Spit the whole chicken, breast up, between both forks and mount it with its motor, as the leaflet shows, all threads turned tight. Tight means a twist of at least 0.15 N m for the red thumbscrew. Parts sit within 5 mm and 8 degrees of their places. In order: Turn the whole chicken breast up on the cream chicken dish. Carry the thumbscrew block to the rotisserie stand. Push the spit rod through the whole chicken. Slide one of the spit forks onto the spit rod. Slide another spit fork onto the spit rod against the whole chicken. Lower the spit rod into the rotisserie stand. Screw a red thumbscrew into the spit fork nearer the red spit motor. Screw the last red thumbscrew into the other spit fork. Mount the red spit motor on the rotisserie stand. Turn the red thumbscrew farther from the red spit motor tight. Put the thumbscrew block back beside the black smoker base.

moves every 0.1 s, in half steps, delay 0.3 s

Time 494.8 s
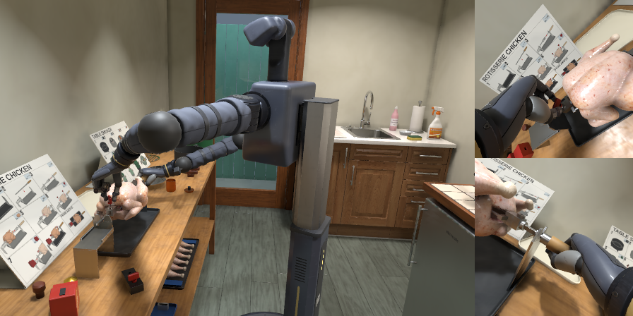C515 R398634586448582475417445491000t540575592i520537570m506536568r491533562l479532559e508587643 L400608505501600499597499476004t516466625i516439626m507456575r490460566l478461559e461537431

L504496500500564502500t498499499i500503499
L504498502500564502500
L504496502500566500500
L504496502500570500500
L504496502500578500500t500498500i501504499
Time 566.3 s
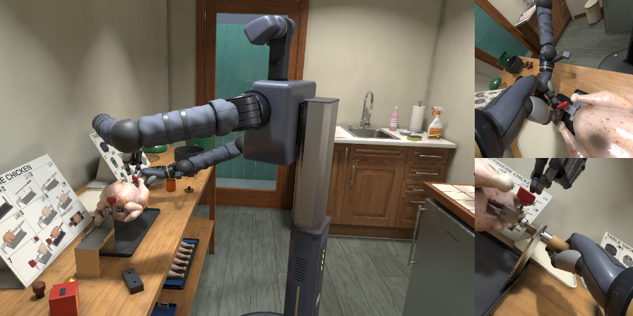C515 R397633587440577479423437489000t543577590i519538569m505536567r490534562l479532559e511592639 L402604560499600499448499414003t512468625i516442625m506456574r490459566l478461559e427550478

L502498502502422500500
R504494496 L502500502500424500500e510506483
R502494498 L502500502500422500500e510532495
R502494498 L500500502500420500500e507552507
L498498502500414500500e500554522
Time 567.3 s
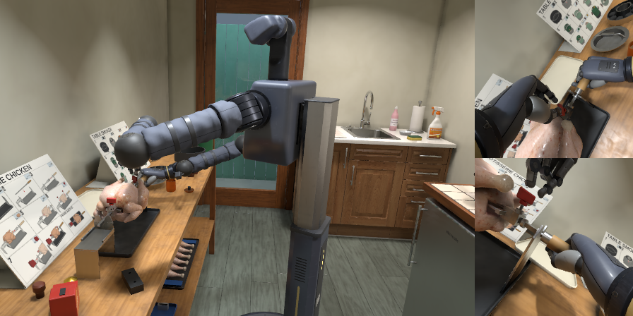C515 R397633586440577479423437489000t543577590i519538569m505536567r490534562l479532559e511592639 L402604560500600501589500455003t515466625i516440626m506456574r490459566l478461559e433557466

L502512500
L502518498498500500500
L500520500498510500500
L500514500498518500500
L500508500500518500500
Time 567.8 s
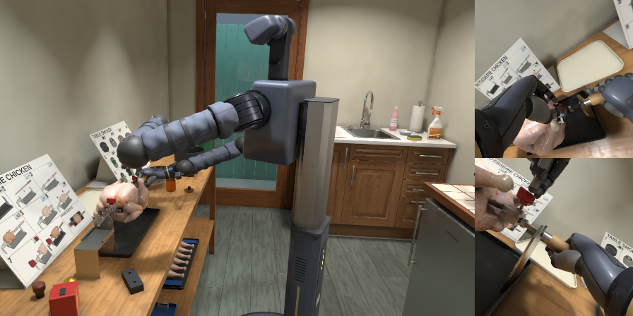C515 R397633586440577479423437489000t543577590i519538569m505536567r490534562l479532559e511592639 L402605560500600501600500507003t515466625i516440626m506456574r490459566l478461559e429563481

Li499501499
Lt499499499
Lt498498499
hold
L500502502500520498500
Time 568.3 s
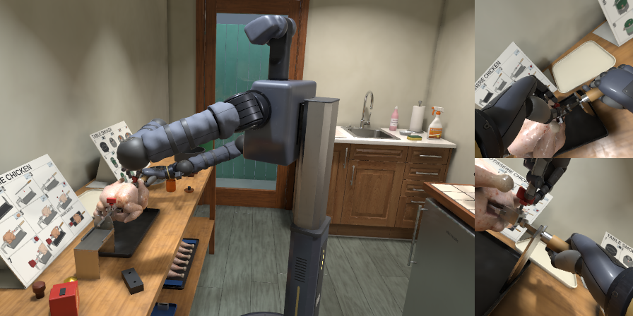C515 R397633586440577479423437489000t543577590i519538569m505536567r490534562l479532559e511592639 L402608560499600500600501496004t516467625i516440626m506456574r490459566l478461559e430563478

L500502500500560498500
L502502500500590498500e517464430
L502500498500600500500t498498500
L498500498500598500500
L498500498502590500500t495499500i500501500e505452469
L496502498502584500500t493500500e494438484
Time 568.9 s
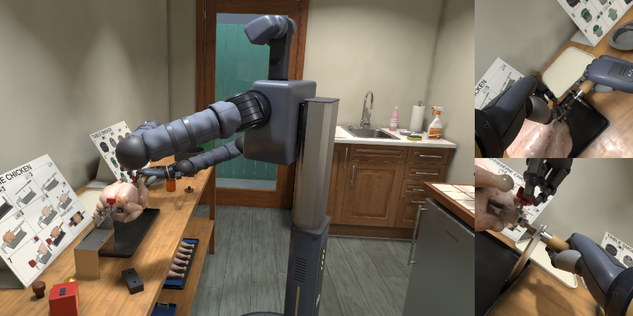C515 R397633586440577479423437489000t543577590i519538569m505536567r490534562l479532559e511592639 L403608561501600500591499458003t517466624i516440625m506456574r490459566l478461559e432559469

L492500497502578502500t492501500
L492500497502574502500t491502500
L492500499502570500500t489503500
L490500499502556500500t488504500
L488500499502544502500t486505500
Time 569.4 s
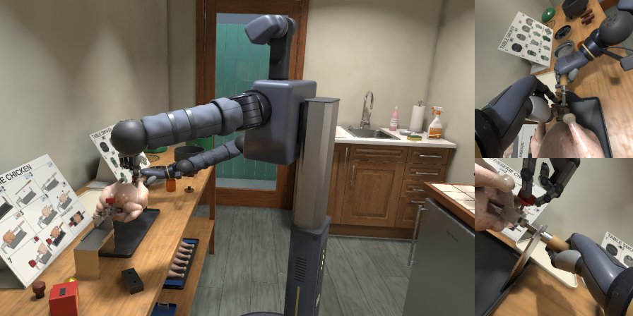C515 R397633586441578479422438489000t543577590i519538569m505536567r490534562l479532559e510591639 L404608561501600499531499405000t520463624i516441625m506456574r490459566l478461559e433548463

L488500499500538502500t484506500e488502523
L488500501500538502500t483507500
L486500501500538502500t481509501
L486500501502538502500t480510501
L486500501502536502500t479511501
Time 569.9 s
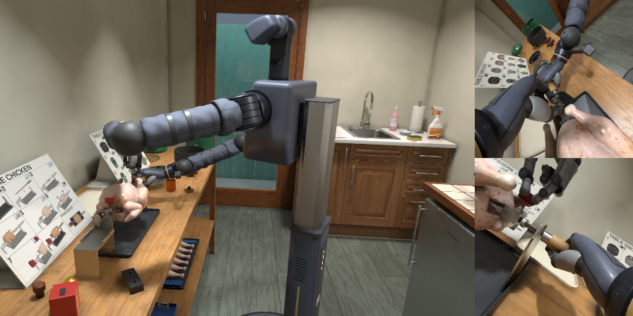C515 R397633586442579479422439489000t543577590i519538568m505536567r490534562l479532558e509589640 L404608560502600500482500402000t522461623i516441625m506456574r490459566l478461559e431549468

L484500502500536502500t478513500
L484502502498536502500t479515500
L484504502500538502500t479518501
L484504502500538502500t481521502
L486504501500536502500t483524502e488496537
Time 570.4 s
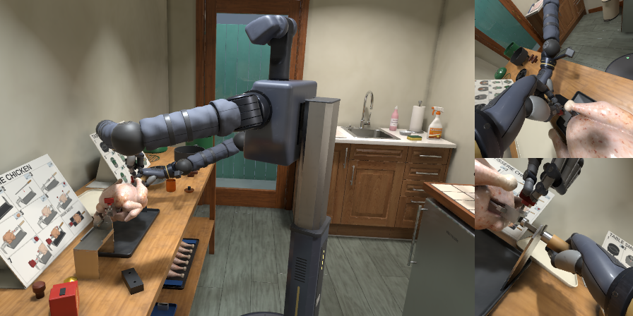C515 R397634586443579479421440488000t543577589i519538568m505536567r490533562l479532558e509589640 L405608560502600500449501414000t517458622i516441625m506456574r490459566l478461559e428551475

L486506501500536502500t484526503
L486506499500536502500t487529503
L486508499498536502500t490530504
L486506499498534502500t492532504
L486506499498524500500t493534504
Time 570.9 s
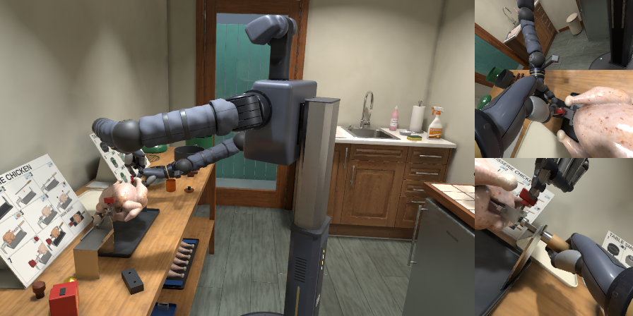C515 R397634586443579479421440488000t543577589i519538568m505536567r490533562l479532558e509588640 L405607560501600500423501436000t509456621i516441625m506456574r490459566l478461559e425551484

L486506499500514500500t495536504
L486506497500512502500t496537504
L486508497498512502500t497537504e496494517
L486508497498510502500t499538503e495486513
L485508495498512502500t500538503
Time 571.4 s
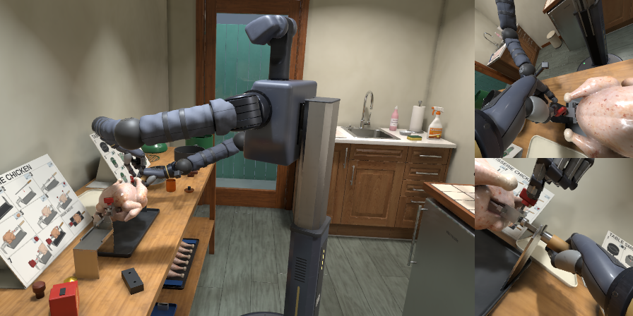C515 R397634586443579479421440489000t543577589i519538568m505536567r490533562l479532558e508588640 L405607561502600501409502459000t509458622i516441625m506456574r490459566l478461559e424552491

L485508493498522502500t501538503
L483508494498530502500t502538503
L483508494498534502500t503538503
L483508496498534502500t504538503
Rt499510488i501502496m501504498r500504497 L483508494498534502500t505536502
